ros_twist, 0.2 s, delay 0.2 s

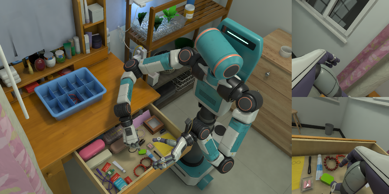R 474 -99 724, -30 21 -93, 58 81 0, 24, tips 15 18 122, 15 77 123, 6 36 87, -8 31 78, -18 32 70. L 562 90 996, 70 -67 -26, -68 -73 4, 93, tips 15 10 122, 21 -103 119, 4 -105 123, -13 -106 119, -28 -102 98. Camera 1036 445 1994, -48 -46 -75, -75 66 8

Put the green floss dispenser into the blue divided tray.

right_twist: {linear: {x: 0.000, y: -0.003, z: 0.002}, angular: {x: 0.00, y: -0.03, z: -0.01}}
right_gripper: {position: 0.024}
right_thumb: {thumb_x: 0.000, thumb_y: 0.000, thumb_z: 0.000}
right_index: {index_x: 0.000, index_y: 0.000, index_z: 0.000}
right_middle: {middle_x: 0.000, middle_y: 0.000, middle_z: 0.000}
right_ring: {ring_x: 0.000, ring_y: 0.000, ring_z: 0.000}
right_little: {little_x: 0.000, little_y: 0.000, little_z: 0.000}
left_twist: {linear: {x: -0.001, y: -0.002, z: 0.000}, angular: {x: 0.00, y: 0.00, z: 0.00}}
left_gripper: {position: 0.093}
left_thumb: {thumb_x: 0.000, thumb_y: 0.000, thumb_z: 0.000}
left_index: {index_x: 0.000, index_y: 0.000, index_z: 0.000}
left_middle: {middle_x: 0.000, middle_y: 0.000, middle_z: 0.000}
left_ring: {ring_x: 0.000, ring_y: 0.000, ring_z: 0.000}
left_little: {little_x: 0.000, little_y: 0.000, little_z: 0.000}
